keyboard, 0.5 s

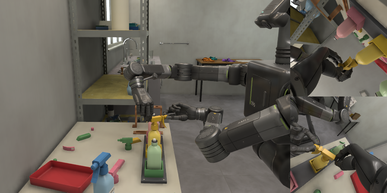R 6 372 997, 0 100 1, 46 1 -89, 0, tips 16 43 124, 24 53 125, 6 50 125, -10 41 60, -21 40 55. L 101 377 1041, -87 -4 -49, 49 0 -87, 7, tips 15 -35 123, 24 -58 125, 6 -57 124, -10 -40 63, -21 -39 57. Base. Camera 564, 0 26 97, 100 0 0

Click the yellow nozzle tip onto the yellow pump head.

L> x7 index 1 2 0 middle 0 1 0 ring 0 0 -5 little 0 0 -2
